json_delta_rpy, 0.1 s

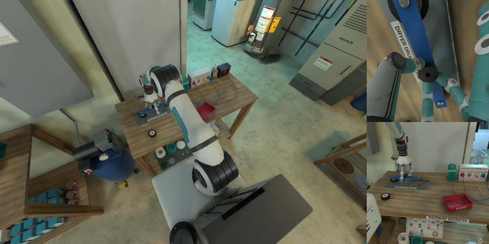R 726 34 931, 0 0 -100, 35 -94 0, 25, tips 0 -21 146, 101 -32 139, 11 18 146, -12 16 146, -100 -33 140. Camera 7 154 1746, 49 -26 -83, -47 -88 0

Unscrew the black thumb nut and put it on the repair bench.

{"arm": {"position": {"x": 0.0, "y": 0.1, "z": 0.0}, "rotation": {"roll": 0.2, "pitch": -0.1, "yaw": 11.4}, "grip": 0.06, "index": {"index_x": -2.4, "index_y": 0.6, "index_z": 1.2}}}
